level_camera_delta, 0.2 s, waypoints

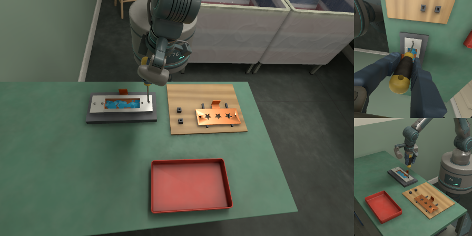R -43 414 387, -24 97 8, -10 6 -99, 30. Base. Camera 604, 9 85 52, 99 -11 0

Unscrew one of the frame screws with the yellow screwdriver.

R491501502500559500470 B500500500
